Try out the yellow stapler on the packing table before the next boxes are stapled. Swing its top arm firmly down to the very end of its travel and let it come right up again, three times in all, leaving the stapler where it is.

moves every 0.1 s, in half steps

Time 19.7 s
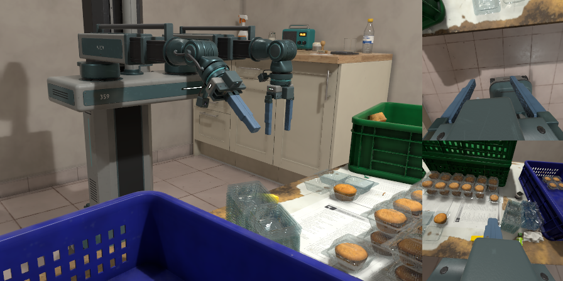C515 R525551459550562439423500436000e477511516 L554575552500600500423500436080e538511571

R498548502e502544500 L500556502e500544500
R498548502e500544500 L500556500e500544500
R498546502e500544500 L498554502e500544500
R500546502e502544500 L498554502e500544500
R500546502e502544500 L498554502e500544500
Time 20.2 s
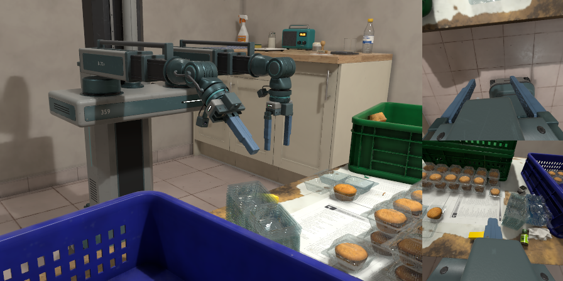C515 R525563459550562439423500436000e477523516 L554587552500600500423500436080e538523571

R498548500e502544498 L500554500e500544500
R498546500e500544500 L500554500e500544500
R498546502e500544500 L498554500e500544500
R500544502e500544502 L498552502e500544500
R500536502e498544504 L500544502e500544500
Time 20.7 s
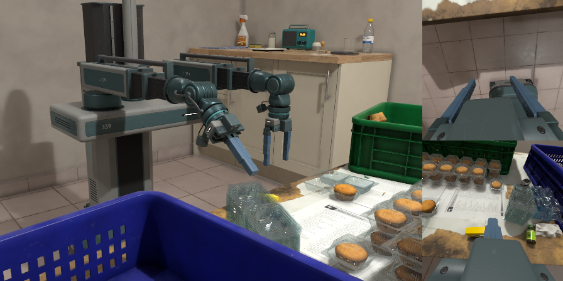C515 R525576459550561439423500436000e477536516 L554600552500600500423500436080e538536571

R498526500e498534504 L500532502e500534500
R498514502e498518502 L500516500e500518500
hold
hold
L498496502
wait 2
